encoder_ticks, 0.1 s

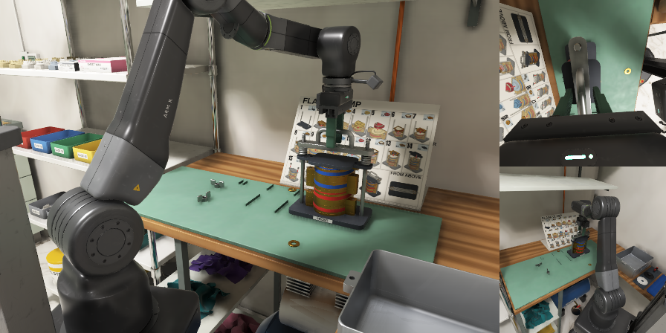R joints 35 37 62 0 81 74, 485 -379 210, 0 0 -100, -95 32 0, 39. Torso joints 482. Base. Camera -401 -358 448, 92 20 -33, 20 -98 -2
2447,2464,2755,2046,2973,2889,39,482,0,0,2048

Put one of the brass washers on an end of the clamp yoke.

2436,2450,2737,2046,3006,2899,39,482,0,0,2048
